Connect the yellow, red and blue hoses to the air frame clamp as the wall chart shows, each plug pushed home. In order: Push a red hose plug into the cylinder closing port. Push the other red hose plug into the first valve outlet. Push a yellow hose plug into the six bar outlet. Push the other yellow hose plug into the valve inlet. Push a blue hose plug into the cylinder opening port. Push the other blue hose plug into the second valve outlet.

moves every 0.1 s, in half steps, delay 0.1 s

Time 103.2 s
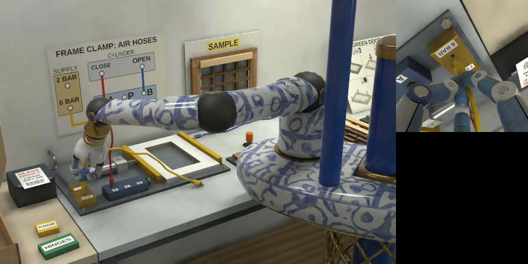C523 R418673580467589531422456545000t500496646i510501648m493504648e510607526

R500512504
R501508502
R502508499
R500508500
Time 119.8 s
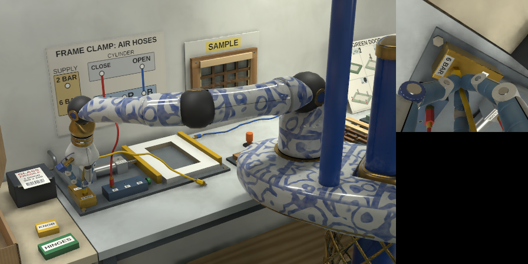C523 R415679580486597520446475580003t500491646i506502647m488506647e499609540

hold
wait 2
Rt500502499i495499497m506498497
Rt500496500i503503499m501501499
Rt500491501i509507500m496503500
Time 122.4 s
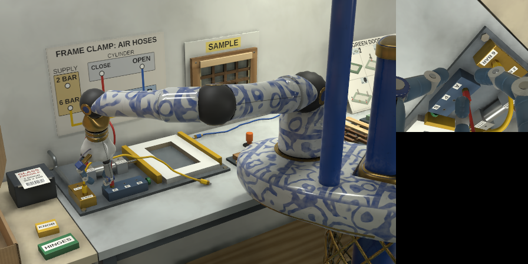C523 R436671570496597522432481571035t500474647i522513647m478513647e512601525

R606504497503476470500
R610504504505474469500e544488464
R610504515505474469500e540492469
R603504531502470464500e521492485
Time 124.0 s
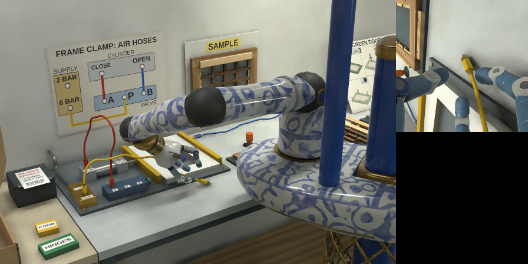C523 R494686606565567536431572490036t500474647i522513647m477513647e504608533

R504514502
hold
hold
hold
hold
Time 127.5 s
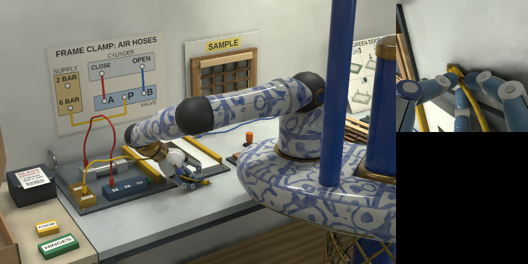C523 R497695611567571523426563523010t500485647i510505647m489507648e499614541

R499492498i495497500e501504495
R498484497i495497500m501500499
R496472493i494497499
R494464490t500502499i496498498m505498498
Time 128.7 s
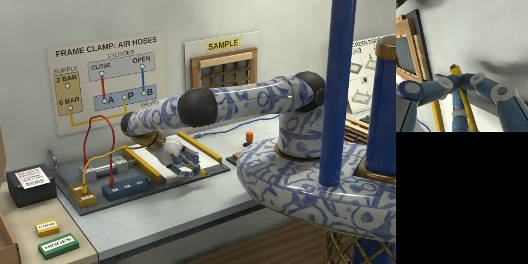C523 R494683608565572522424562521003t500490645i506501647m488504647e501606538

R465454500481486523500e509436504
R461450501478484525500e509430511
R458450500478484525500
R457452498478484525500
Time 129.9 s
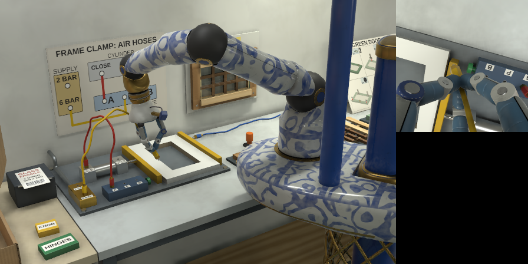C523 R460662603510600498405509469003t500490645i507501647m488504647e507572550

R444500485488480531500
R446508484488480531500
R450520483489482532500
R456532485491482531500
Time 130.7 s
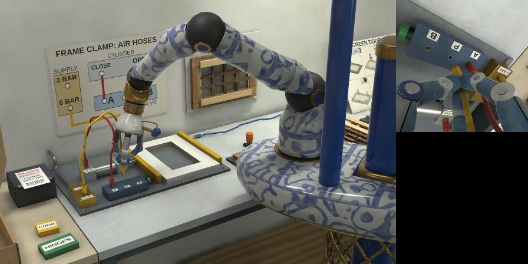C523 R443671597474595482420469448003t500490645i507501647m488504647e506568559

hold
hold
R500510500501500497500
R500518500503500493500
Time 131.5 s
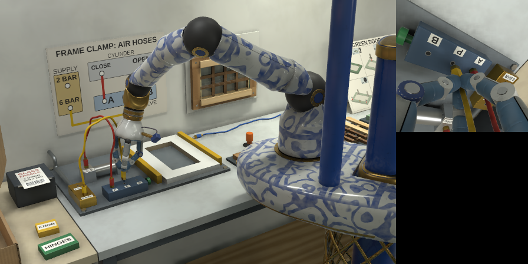C523 R443675597477596484419473447003t500490645i507501647m488504647e504572559

R502508499
R502508499
R500508500
R500508500
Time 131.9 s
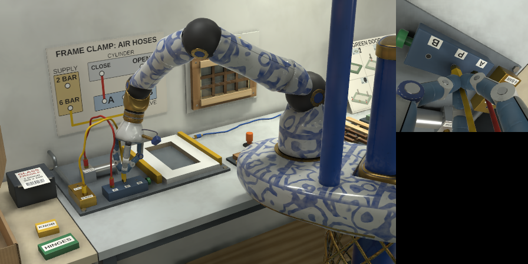C523 R443677597477596484419472447003t500491645i507501647m489504647e503572559

hold
hold
hold
R500508500
R500512500
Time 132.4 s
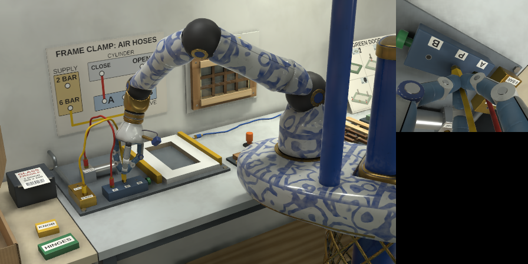C523 R443677597477596484420472447003t500491645i507501647m489504647e503572559

R500516500
R499520498t500503499i490497495m511497495
R499522498i489496494m512496494
R499524498
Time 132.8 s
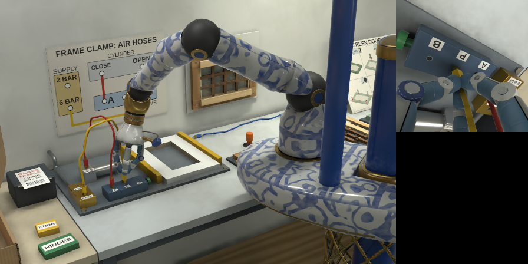C523 R443679597477596485420472448003t500491645i507501646m489504647e503573559

R499524498t500503499
R500518500
R499520498
R499518498
R499508498e496510493
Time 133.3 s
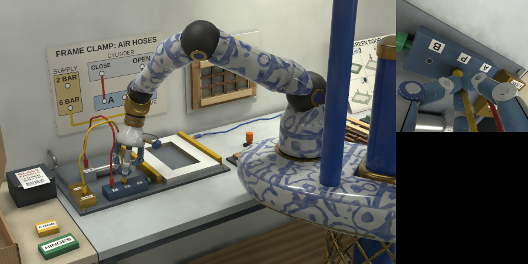C523 R443680597477596485420472448002t500492644i507502646m489505646e502573560

R499498498
R499492498
R500490500
R500492500t500502499i491497496m510497496
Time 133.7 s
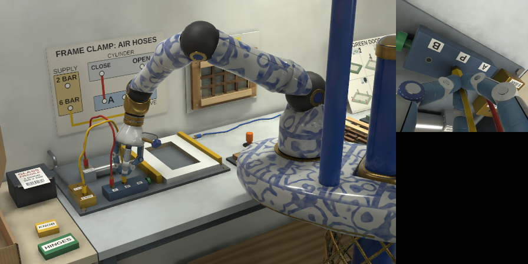C523 R443679597477596484419473448002t500491645i506501646m489504646e503573559

hold
hold
R500500500
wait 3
Rt500502499i492498496m509498496
Rt500498500i498502498m504501498
Rt500492501i506507499m498504499
Rt500490502i510509500m494506500
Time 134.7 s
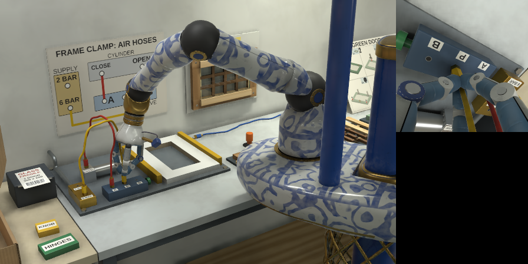C523 R443679597477596484419473447004t500490645i507501647m488504647e503573559

Rt500492501i510509500m494506500
Ri507505500
Ri503502500m498502500
hold
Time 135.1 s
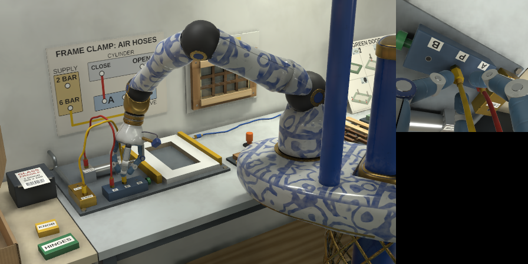C523 R443678597477596484419473447024t500481646i517510646m483510647e503573559

hold
R500496500
hold
R500496500
R504496502500502500500
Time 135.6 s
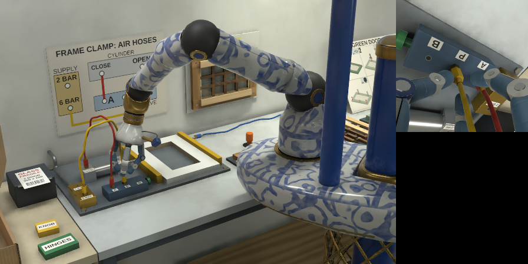C523 R443678597477596485419473447024t500480646i517510646m483510647e503573559

R510492505498506501500
R519488512497510502500
R529480517494514506500
R535476523492516507500
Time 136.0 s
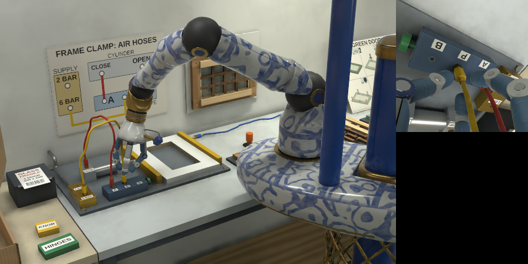C523 R446676599475596484417471452024t500480646i517510646m483510647e505569560

R539478526492518507500
R540482527491518505500t500495500i504502500m496502500e515474514
R541486529491518505500t500494500i505503500m495503500
R546492533491520505500i505502500
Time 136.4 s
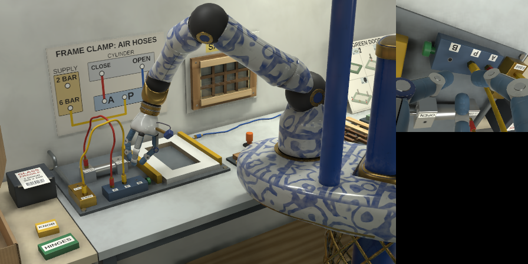C523 R454671605468593482413464466027t500478646i518511646m481511646e509562564

R555498544488522507500
R566504556484524508500e500488554
R576506564482528509500e494496564
R580508571480530510500e492500575
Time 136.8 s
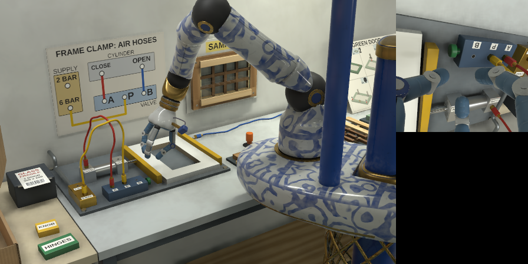C523 R466671615459589479411456485035t500475646i522513646m478513647e509559575

R581508575481532511500e492506587
R578508579480532510500e493516593
R571508583480532510500e496524601
R566508589480530510500e499532606
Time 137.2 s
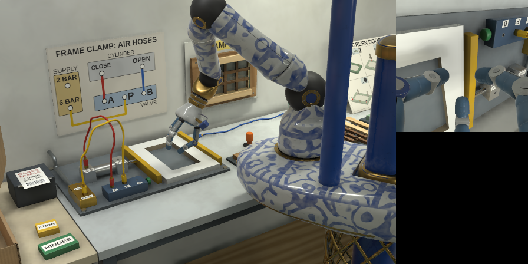C523 R482673632447582478415449513035t500475646i522513646m478513647e508562595

R557508594480528510500e505536609
R550508598482524509500e511542608
R545506601484520508500e518544604
R539506603484516508500e524546598
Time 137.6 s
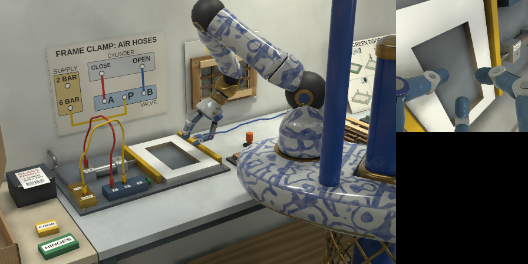C523 R493674653438575478423447536035t500475646i522513646m478513647e510571618

R535506605484516508500e531550594
R531506605484518508500e538550587
R529506606484518508500e545550582
R526506608484518508500e549552578
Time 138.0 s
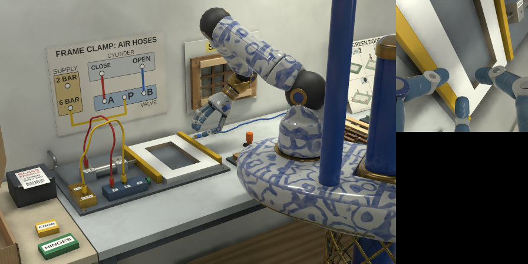C523 R500675675432569476431449552035t500475646i522513646m478513647e518582637

R523506608484518508500e555554575
R523508608484518508500e559560570
R520512607485518507500
R515524594488516507500
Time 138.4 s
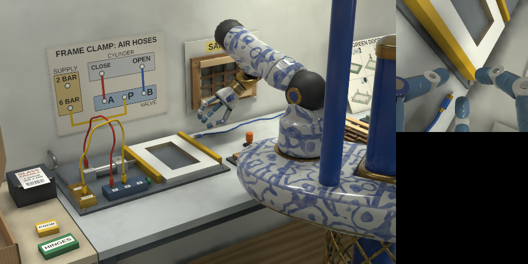C523 R505677699426563475440455566035t500475646i522513646m478513647e531595653

R503544563490512506500
R493556535493510504500
R485554514495508503500
R488540503498506504500
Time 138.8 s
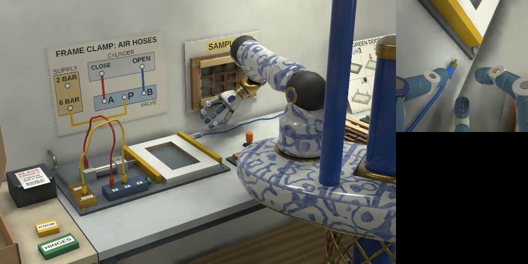C523 R505686711423558476446459573035t500475646i522513646m478513647e539608659

R493520500
hold
hold
hold
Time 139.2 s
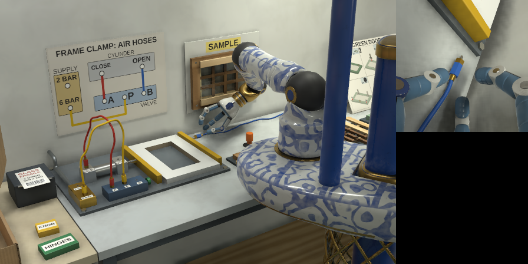C523 R504690711421557477448459575035t500475646i522513646m478513647e539610660

R493506497500496500500t500504500i496498500m504498500
R488510496500492500500m504497500
R485516498500492500500t500505500i496498500m504497500
R485518498500492500500t500501500i499500500m501499500
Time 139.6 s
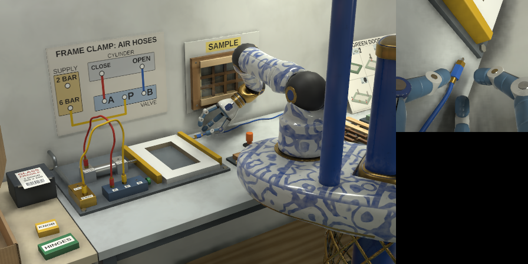C523 R502691710422557474445459573029t500478646i520511646m481511647e540613660

R488520496t500504499i495497498m505497498
R492516498t500502500i498499500m502499500
R496512498t500504500i496498500m504498500
R500512500t500503501
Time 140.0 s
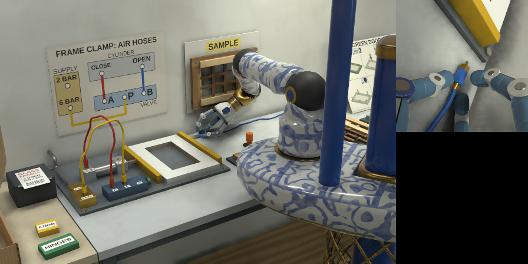C523 R500695709423557471443459571021t500482646i516509646m484509646e540616660

R500512500t500502501i497498500m503498500e495516499
R498512501t500502501i496498500m502497500e493514497
Rt500502502m502496501e500504500
R498510501t500499502i497498500
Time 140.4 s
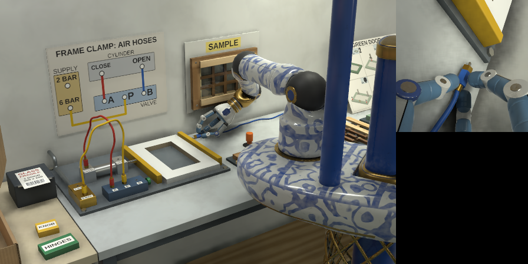C523 R500696709423557471443459571011t500489645i513508646m489509646e540617660

Rt500495502i496498500m497499501
Ri496498500
Ri496498500
Ri496498500
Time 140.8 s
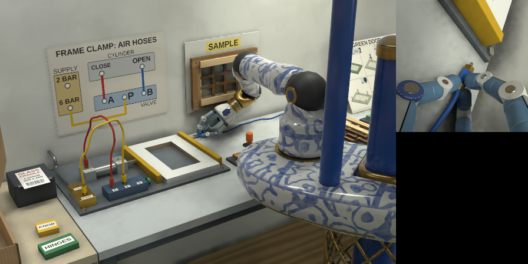C523 R500696709423557471443459571007t500490645i509506646m490509646e540617660

Rt500496502i500499500m498498501
Rt500500501i496497498m502496499
R500502500t500502499i493496495m505494497
R499492498i493496496
R501478497t500502499
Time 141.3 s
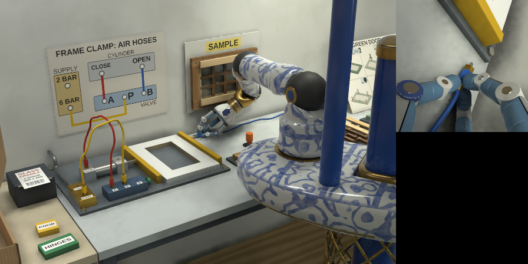C523 R500696709423557471443459571005t500490645i507504646m490508646e540616660

R503462493
R505452492t500504499i496498498m505495497
R503448493m506495497e485460490
R504452495m505496497
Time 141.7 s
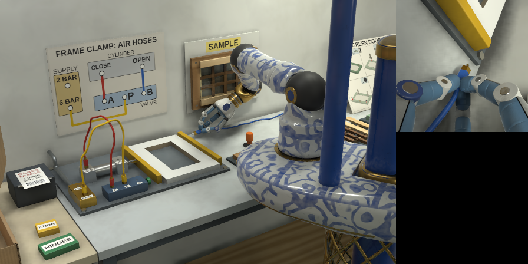C523 R501687708423557472444459571002t500489645i505503645m491507646e537608658

R501462495t500504498i495497497m506495496
R502480496
R502494499m506495497
hold
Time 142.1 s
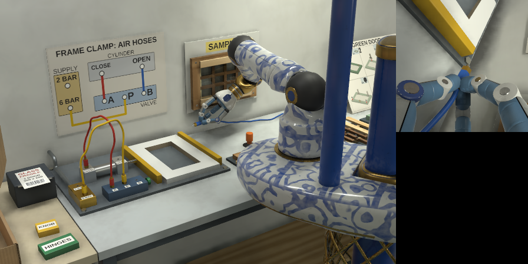C523 R501681707423557472443459571002t500489645i504502644m491507646e536604657

hold
Ri496498498
R498498497502498499500
R495496480510490501500
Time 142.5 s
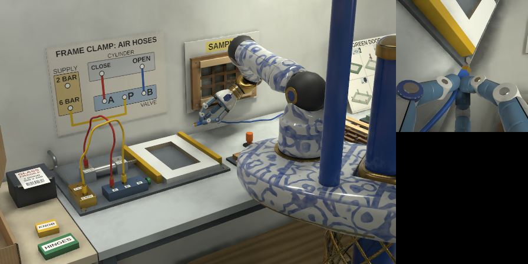C523 R501681707423557472443459571002t500489645i504502644m491506646e536604657

R490492460519482505500
R487488447527478507500
R487488444529476506500t500505498i495497497m507495496e456464466
R487490444529476506500t500506497i494497496m508494495
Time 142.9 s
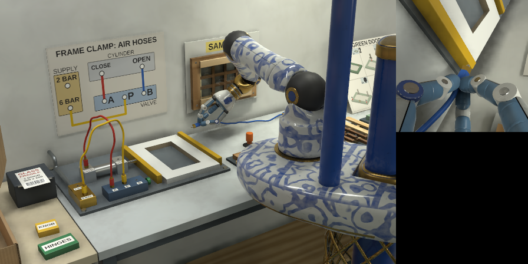C523 R499679699424559471437446556002t500489645i504502645m491506646e528596652

R485490444529474506500t500507497i493496495m509494494
R485488444529474506500
R482488443527474507500
R478488445527474507500i493496496e466472460
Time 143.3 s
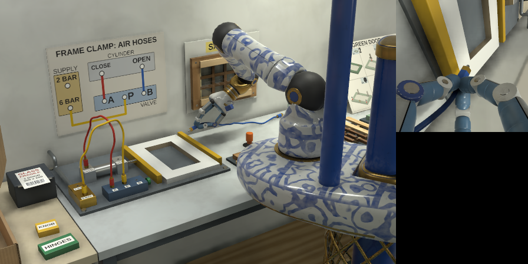C523 R496677686426561472432433531001t500490645i504502644m491506646e521588644

R475488447529474506500
R470488450528476504500t500505498i494497497m507495496
R465488454530478503500i496498498m506495497
R458486453531480497500t500504498
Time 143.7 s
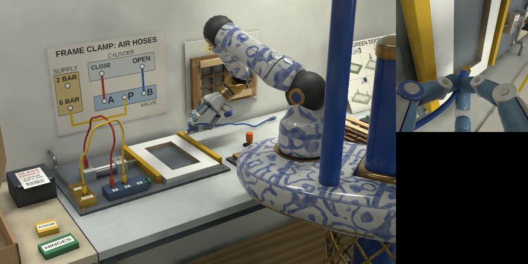C523 R491675675428564472433426504001t500489646i504502644m491506646e515582634

R449484451533484492500t500505498e461456416
R444484454535488488500i495497497m507495496e461458404
R440484459535490488500m506495496e467462403
R437484466535490488500m507495495
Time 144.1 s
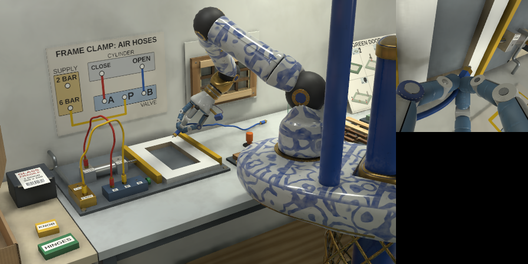C523 R480672665434573482430432478001t500489646i504502645m491506646e507573615

R436486468536490490500t500507497i494496496m508494495
R435486467536490490500i493496495m509494494
R436488464537490487500t500508496i492496495m510493494
R436490464537490487500e488494402
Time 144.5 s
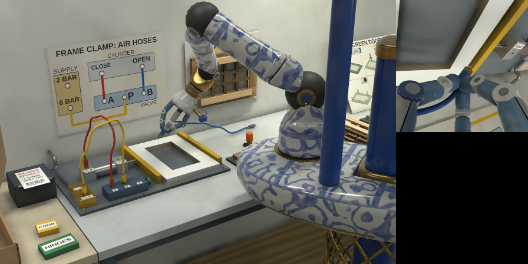C523 R467670658441581498428446456001t500490646i504502644m491506646e504568595

R436490464535490488500e490502406
R440494464532488483500
R444496466529486478500
R446498465525484476500
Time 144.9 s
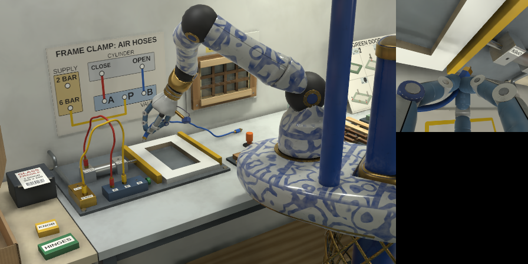C523 R454668651450585513428467439001t500490646i504502644m491506646e502569577

R448500464524484474500t500506497i494496496m508494495
R448502461524484474500t500505498i495497498m507495496
R450504460524484474500e485552432
R452506459524484474500e485562432
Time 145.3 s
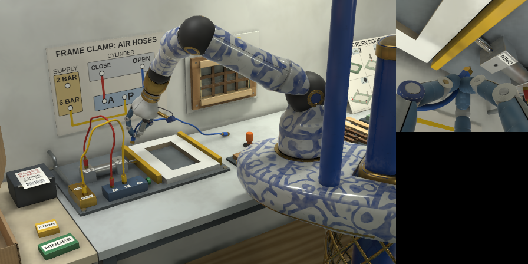C523 R444669643464590524432493427001t500489646i504502645m491506646e499577564

R452506459524486474500i495497497e487566440
R457506463522486478500e489564451
R464506468516488481500e493554462
R480504482512492488500e496532481
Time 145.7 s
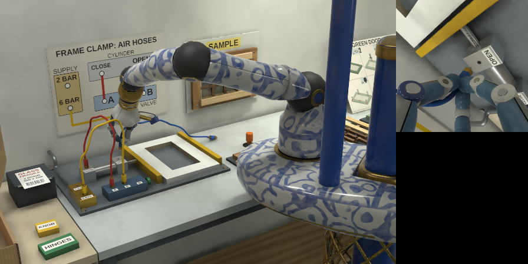C523 R435670635478591536442517421001t500489646i503502645m491506646e497590553

R494502494
hold
hold
R500508496509500495500
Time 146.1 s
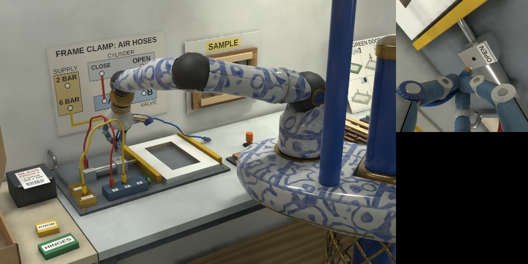C523 R433670633480590539444522420001t500489646i503502645m491506646e497591552

R499514494517500490500
R499512494515500491500
hold
hold
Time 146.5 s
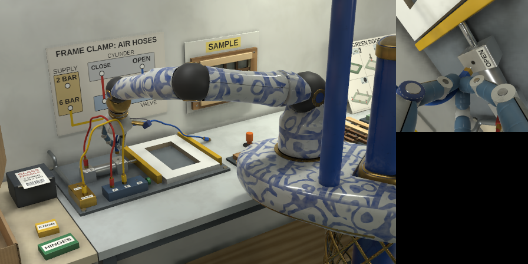C523 R433673632485587546445532422001t500489646i503502645m491506646e497597549

hold
hold
R501504502
R501510502
R501512502
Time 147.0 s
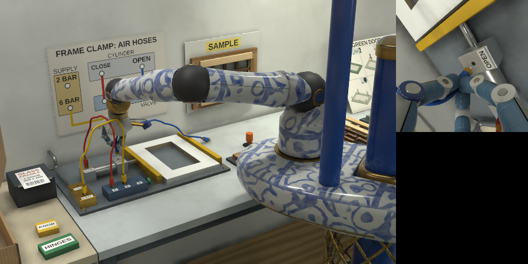C523 R433673633485587547445532423001t500489646i503502645m491506646e497598549

R500510500
R500508500
R500508500
R500508500
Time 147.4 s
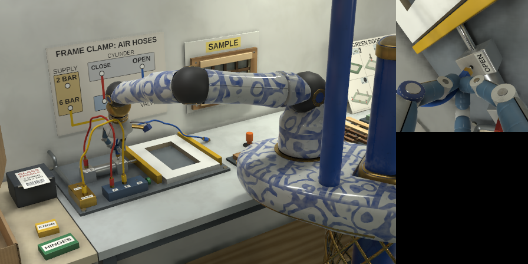C523 R433676633485587547445532423001t500489646i503502645m491506646e496599549

R500506500
R501504502493500500500
R502502503483498499500t500507497i494496496m509494495
R500502504477496497500t500508496i493496495m510493494e490476541
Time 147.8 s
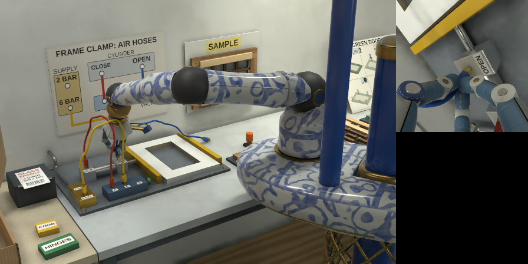C523 R433676633485589544446529421001t500489646i503502645m490506646e496596552

R500500504476496496500t500509496i492496495m511493494
R500502504476496496500
R500502504477496497500
R502502503486498499500
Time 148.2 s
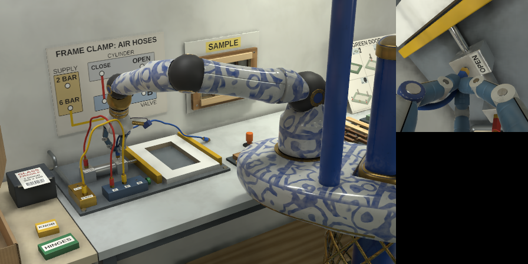C523 R433676633486595528449517416000t500490646i502502644m490506646e494592561

hold
hold
hold
R502506499
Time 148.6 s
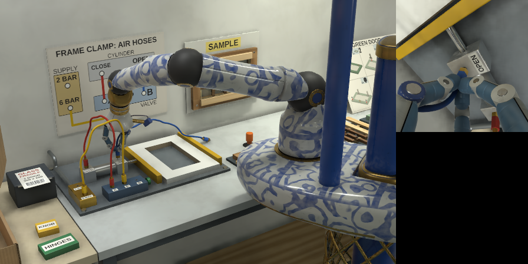C523 R433676634486596524449514415000t500490646i502502644m490506646e494591562

R501512497
R501516497
R501518497
R502520499
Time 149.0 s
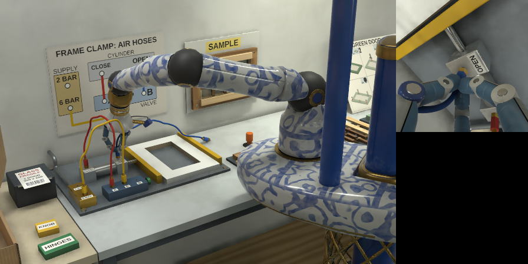C523 R433677633485596525449514415000t500490646i502502644m490506646e494591562

R503522501
R503524501
R503524501
hold
